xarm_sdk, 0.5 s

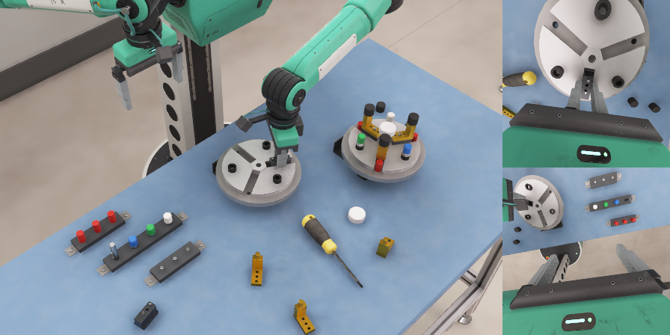R 388 -429 338, 0 0 -100, 0 -100 0, 110. L 524 -205 90, -1 0 -100, -87 49 1, 18. Base. Camera 1193 -872 1116, -50 43 -75, 66 75 0
right.set_servo_cartesian([388.1, -428.7, 338.1, -179.9, 0.1, 0.0])
right.set_gripper_position(850)
left.set_servo_cartesian([524.2, -205.4, 90.1, 179.7, -0.2, -119.1])
left.set_gripper_position(138)
base.move(0.0, 0.0, 0.0)

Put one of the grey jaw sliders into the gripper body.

right.set_servo_cartesian([388.4, -428.9, 338.0, -180.0, 0.1, 0.0])
left.set_servo_cartesian([518.6, -214.2, 90.5, 179.5, -0.3, -119.1])
left.set_gripper_position(0)
base.move(-0.1, 0.0, 0.0)
